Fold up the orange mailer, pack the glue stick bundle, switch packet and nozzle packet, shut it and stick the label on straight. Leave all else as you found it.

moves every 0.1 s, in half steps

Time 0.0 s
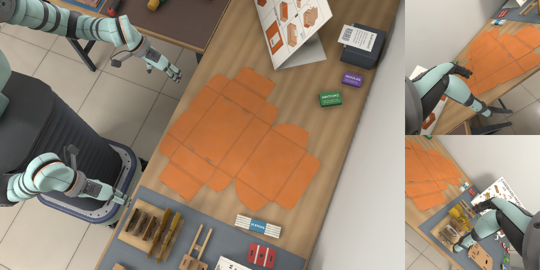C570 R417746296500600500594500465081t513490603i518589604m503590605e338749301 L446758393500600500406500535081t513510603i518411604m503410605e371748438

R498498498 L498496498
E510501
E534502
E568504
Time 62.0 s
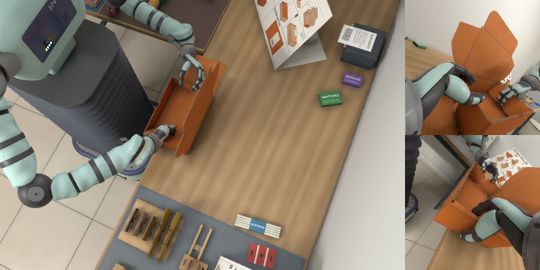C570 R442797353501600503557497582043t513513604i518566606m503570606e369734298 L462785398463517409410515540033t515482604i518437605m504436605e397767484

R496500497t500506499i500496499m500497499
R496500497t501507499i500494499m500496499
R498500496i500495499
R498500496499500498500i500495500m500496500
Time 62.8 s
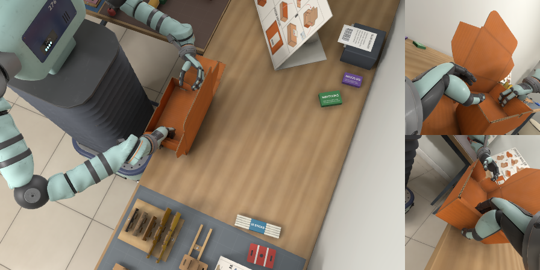C570 R441798352509600497559497581029t513521604i518561605m503564604e366735297 L462785398463517409410515540033t515482604i518437605m504437605e397767484

R498496496490502485500t500509499i499492499m500495500
R496496497490502485500t500510498i499492499m500495500
R497496499492504484500t500510497i500491498m500495499
R496498497492504484500t500512497i500489498m501494499
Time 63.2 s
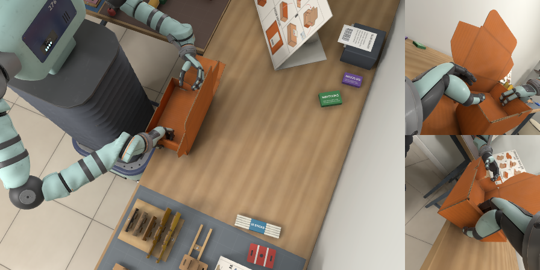C570 R442797351521597491560495580023t513524603i517558605m503561605e361738297 L462785398463517409410515540033t515482604i518437605m504437605e397767484

R496498497492502484500t501513496i500488497m501493498
R498496496492502484500t501513496
R498496496492504484500t502515495i499487496m500492498
R498498496490504485500t502516495i499486496
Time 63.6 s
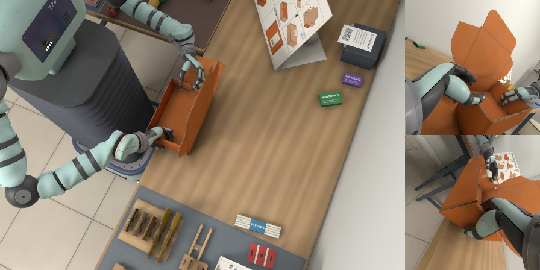C570 R442797350532593485561492579020t512525603i518557605m504560605e355742299 L462785398463517409410515540033t515482604i518437605m504436605e397767484

R496498497490504485500t502517495
R496496495492504484500t502518494i499486496m500492498
R497496495t502519493i499486495
R498496496500502496500t502518493i499485495m500491497
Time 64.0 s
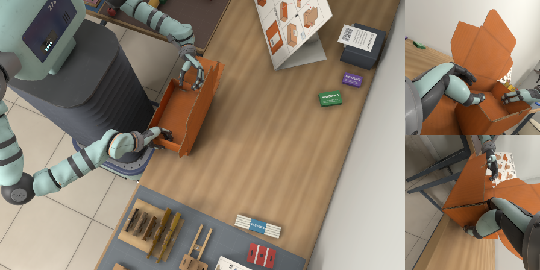C570 R441797349540589479562490578014t513529603i517553605m504557605e350745302 L462785398463517409410516540033t515482604i518437605m504436605e397767484

Rt503518493i500485495m500491497
R498498501499500498500t503518493i500485495m500491497
Rt503520492i500487495m500492497
Rt503520491i499488495m500492497
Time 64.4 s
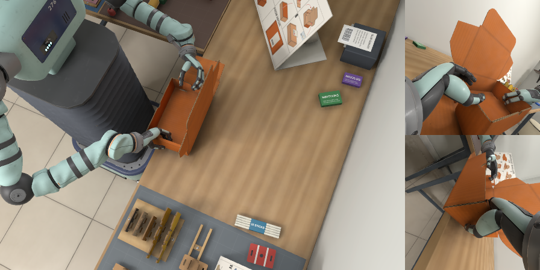C570 R441797348541589479562490578006t513532602i518548604m504553604e349745302 L462785398463517409410516540033t515482604i518437605m504436605e397767484

Rt503522490i498487494
Rt504523489i498486494m500491497
R499500503503500496500t503518493i499489496m500494498
R502506504507500492500t504514495i501491497m500495499
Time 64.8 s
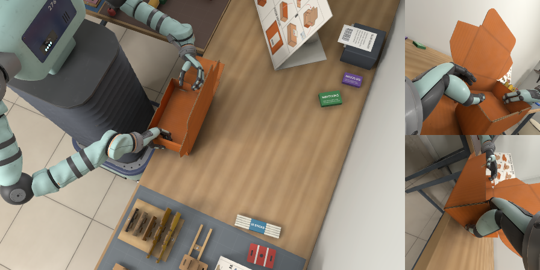C570 R441797348542588480561489578005t511532603i516548604m503553604e348746302 L462785398463517409410516540033t515482604i518437605m504436605e397767484

R501512506506502490500t504512496i502493498m500496499
R500516504t503510497i501495498m500497499
R500518504t503507498i500498499m500498499
R500522504t504505499i499500500
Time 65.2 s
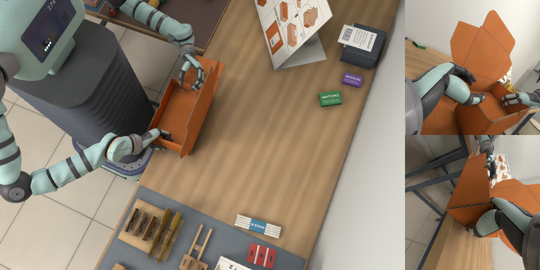C570 R442800349546587482561483577006t509531603i518546604m503552604e347748304 L462785398463517409410516540033t515482604i518437605m504436605e397767484

R501518502t506504499i500502501m500499500
Rt504503499i500501500m500500501
hold
Rt504503499m500501500
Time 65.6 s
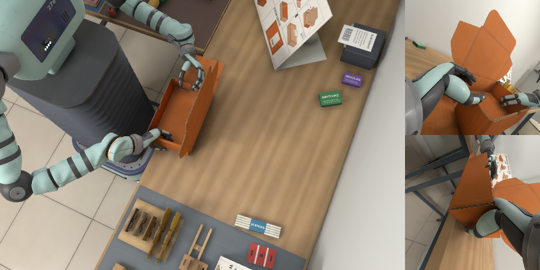C570 R442800349546587482562483577008t509529603i517547603m503552605e347748304 L462785398463517409410515540033t515482604i518437605m504436605e397767484

Rt504503500i500502501
Rt504502500
L500498500
hold
L502500499
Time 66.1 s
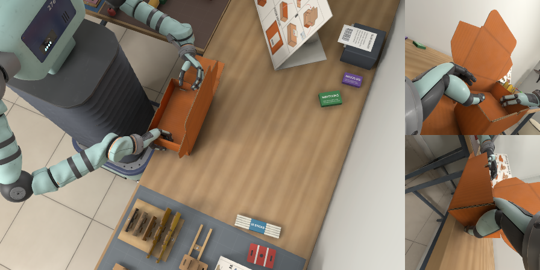C570 R442800349545587483562483577009t510528604i517546603m503553604e347748304 L462785398463517409410515540033t515482604i518437605m503436605e397767484

hold
hold
hold
L500498500
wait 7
R508500494499494498500t502502500
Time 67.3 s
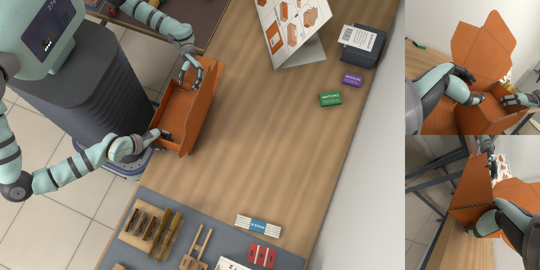C570 R442800349545587483561483577009t510528604i517547603m503553604e347748304 L462785398463517409410515540033t514483604i518437605m503436605e397767484

R515490489499490498500t501501500i500501500 Lt499504500i500498500m500498500
R514490491t499499500 L499502494t498506500i500496500m500496500
R504490498500498500500t499498500i500500499m500501500 L496502491t498507500i500494500m500494500
R498478501502498504500t499498500i500501500m500502500 L495488498502500499500t497507500
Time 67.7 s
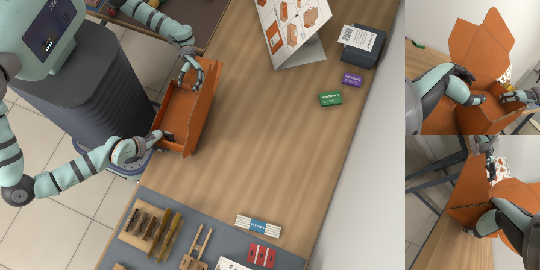C570 R444799348546588485558483580012t511527604i517548603m503554605e351744300 L461785397463517409410515540040t515486604i518432605m504434605e397767484

R498462501506498508500t500497500i500502500m500503500 L496472506503498496500t496508500m499494500
R500444504508496516500t500493500i500507501m500506500 L498470514506494490500t498505500
R501434506508494525500t501488500i500514501m500512500 L497478521512492483500t500501500m500500501
R502432510507494530500t502484500i500519501m500516500 L497484526515490480500
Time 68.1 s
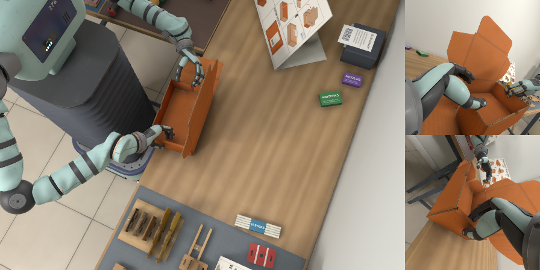C570 R444787349533594491558487581029t511519604i517557604m503562605e357734294 L461781400469527409409521537049t512492604i518431605m503430605e395766488

R508436516507494532500t502486500i501517501 L494488529516490477500
R515452533507496534500m500507500 L492488530517488476500
R523474544509498533500 L493488528519488475500
R528496549509500529500i500502500m500501501 L493490528519488475500
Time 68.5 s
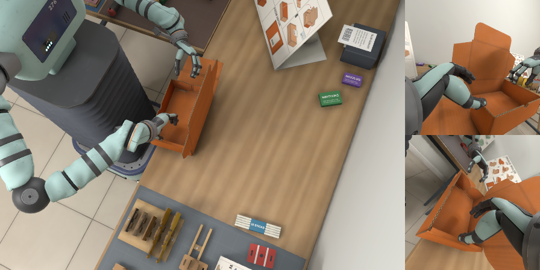C570 R447779356510599497558496582051t513507604i518571605m503572605e373723293 L461779407484544412411532533048t513491604i518431605m503431606e389764494

R527514547507502523500 L493490528517488476500
R516542534505502515500 L492490526517490476500
R507564519 L491490527517490476500
R501572511501500502500 L491490527517488476500
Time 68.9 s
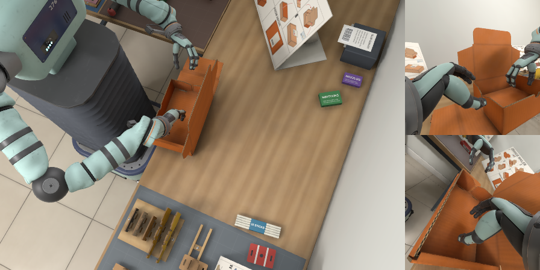C570 R450790363500600500559500581053t513507604i518572605m503572606e381728300 L460778413500558418415544530048t513491604i518431605m503431606e381762496

R500570504 L491490524517488476500
R498556501 L493492519515490480500
R498536501 L496494515511494486500e474498488
R498518501 L497496508e487500491
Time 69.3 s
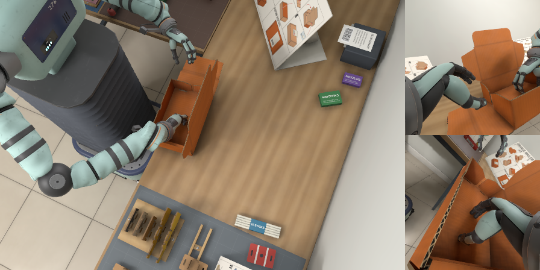C570 R451800364500600501559499581052t513506604i518572605m503571605e381734305 L459777417513565425420551530048t513491604i518431605m503431606e373761495

Le496500497
L500498500500500500500
hold
hold
Rt500500501m500502501 L499498498
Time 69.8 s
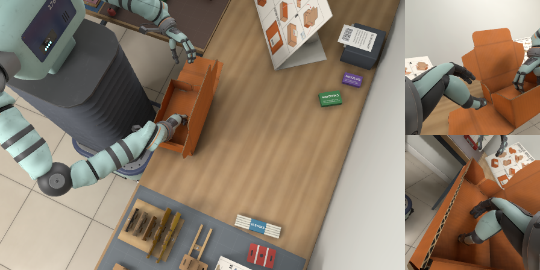C570 R451800364500600501559499581052t513506604i518572605m503571605e381734305 L459777418514565425420552530048t513491604i518431605m503431606e373761495

L498498496
L500500496
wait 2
Rm500503501
hold
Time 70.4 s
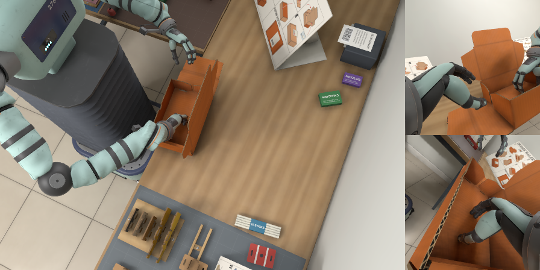C570 R451800364500600500559500581052t513507605i518572605m503571605e382734305 L459777417514565425420552530048t513491604i518431605m503431606e373761494

L498500501503498496500t500505500i500495500m500495499
L495506504506494490500t500506500i500494500m500493499
L494512510513490485500i500494500e476496496
Rt500500499m500504501 L491518513517488481500i500497500m500497500e473492504
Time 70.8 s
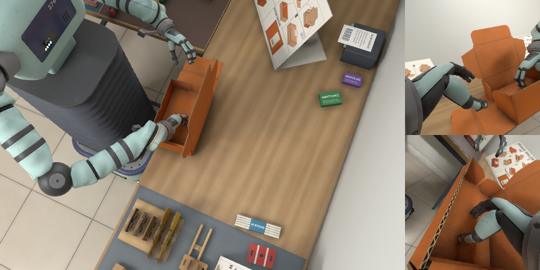C570 R451800364500600500559500581052t513507605i518572605m503571605e382734305 L459779418521567429422555529058t513496604i518425605m503425605e370761493

L489520514519486475500e471488505
L490522516521484474500
L489524514521486474500
L491524513521486474500
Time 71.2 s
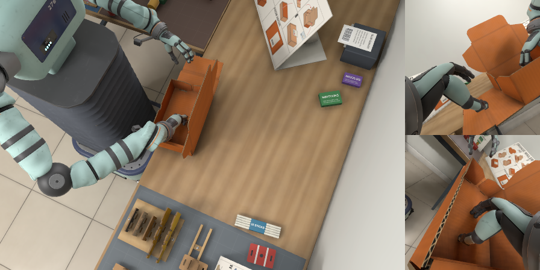C570 R451800363500600501559499581053t513507604i518572605m504572605e381734305 L457784422539571442429564530060t513497604i518424605m503424605e363758494

L492526515519484475500
Rt500500501m500504502 L492528515519484475500
Ri500500501 L494536512518488478500
L499548507513492485500
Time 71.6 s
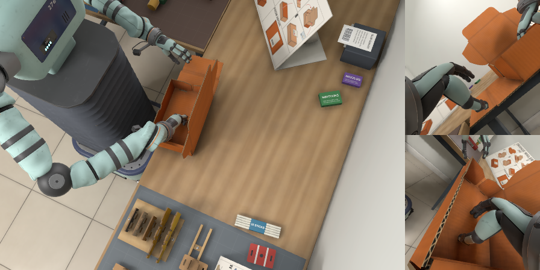C570 R451800363500600501559499581052t513507604i518572605m504572605e381734305 L456790425558570458438572533060t513497604i518424605m503424605e362757495

L507550501507496492500
Ri500500499m500505501 L520544495
Ri500500499 L531530492
Rt500503500i500501500m500501500 L537508489499500503500
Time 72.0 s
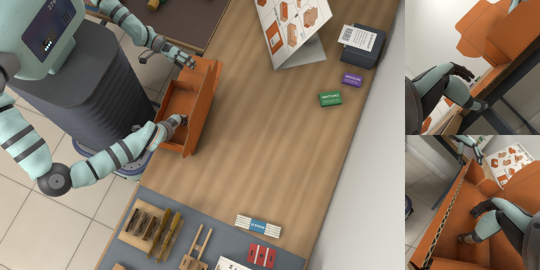C570 R451800363500600501559499581052t513507605i518572605m504571605e381734305 L460801425563568463442574535060t513497604i518424605m503424605e370760495

Rt500508500i500498501m500498500 L531482492495506504500
L515460499490514507500
Rt500507500i500498500 L505452502486520509500
Rt500509500i500496500 L503454501483524510500
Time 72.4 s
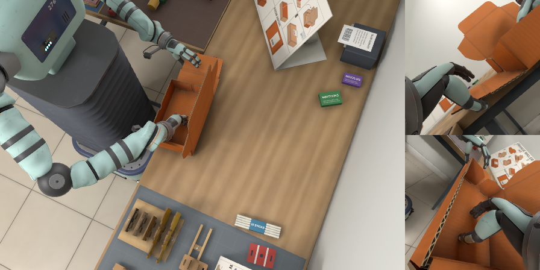C570 R451800363500600500559499581051t513508605i518573606m504571605e381734305 L464795424556568453441573535062t513499604i518424605m503424605e376759501

Rm500498500 L503458496481528511500t499498501
Rt500506500i500497500 L502462495479530512500
Rt500504500i500498500m500499500 L501460493479530512500t499497501
Rt500502500i500499500 L499458489482530513500
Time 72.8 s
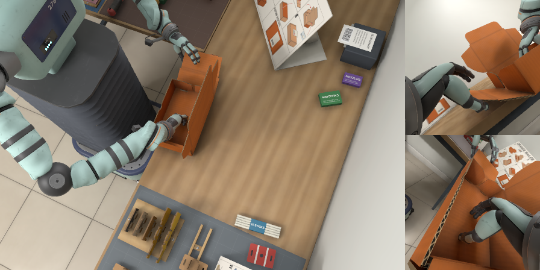C570 R451800364500600500559500581050t513509605i517572606m503570605e382734305 L464787422538563433443573537062t513499605i518424605m503424605e397750517

Rt500502500m500501500 L499448483486528513500t500496500
Rt500501500i500501500 L498436472492524515500
Rt500501500 L493434457500516513500
L487438444506504508500t501497500
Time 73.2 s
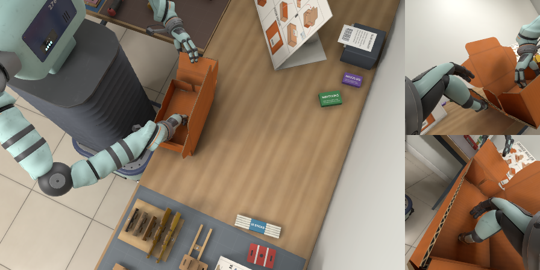C570 R451800364500600500559500581050t513508605i517572606m503570605e382734305 L463776417521562424442570541060t512497605i518424605m503424605e408744520

Rt500500499 L487446444513496505500e364616381
L485464441521490503500e381600344
L484484430529486504500e418570337
Rt500500501 L484498430533488509500t502499500e464540369
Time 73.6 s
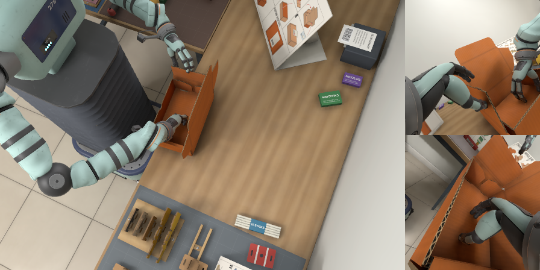C570 R451800364500600501559499581051t512508604i517572606m503571605e381734305 L460767402522573435437561548059t512496604i518424605m503424605e384765490

L489510439535492512500e506522411
Rt500499501 L490522456534496511500e525514446
L493530470531500510500e531510468
L498532486529500510500t503500500e536506483
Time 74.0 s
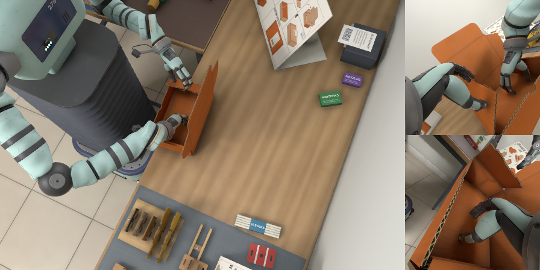C570 R451800364500600500559500581050t512508605i517572606m503571605e382734305 L458772393517588457431542559058t512495604i518424605m503424605e387768476

L500530500530500512500t503502500e542502495
L500524509528500511500e545500505
L501516511521500508500t501504500e542498509
L501510506513500505500e528498507
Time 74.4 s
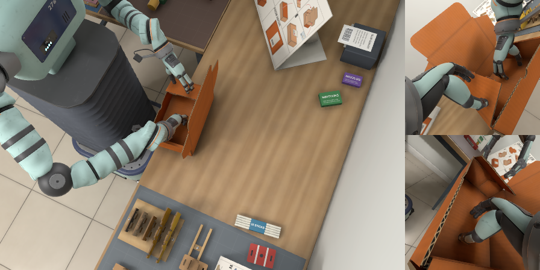C570 R451800364500600500559500581050t513508605i517572606m503571605e382734305 L458778394510596475428524565057t515494604i518424605m503424605e397769476

Lt499505500
hold
Lt498505500
hold
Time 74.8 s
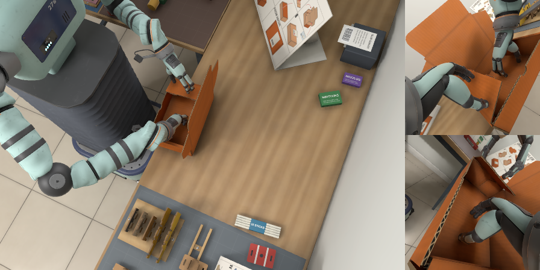C570 R451800364500600500559500581050t513508605i517572606m503571605e382734305 L458778395509597478428522565059t514496605i518424605m503424605e398768476

Lt498504500
hold
hold
hold
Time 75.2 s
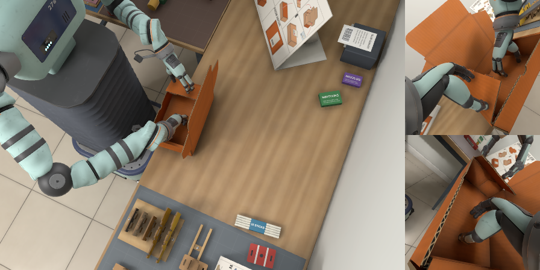C570 R451800364500600500559500581050t513508605i517572606m503571605e382734305 L458778395509597478428522565062t512498605i518424605m503424605e398768476

hold
L501500502499510498500t500497500i500504500m500505500
L504500503498518496500t500496500i500505500
L505502502498526496500i500505500m500505500
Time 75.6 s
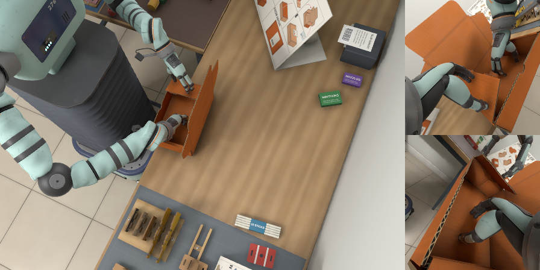C570 R451800363500600500559500581050t513509605i517572606m503571605e382734305 L458779395509597477431522569060t512498605i518425605m503426605e401768479

L506500504500534496500t500496500i500505500m500503500
L507500506500536496500t500496500
L507500506500536496500t500496500
L506500504500536496500t501485499i500510499m500506499
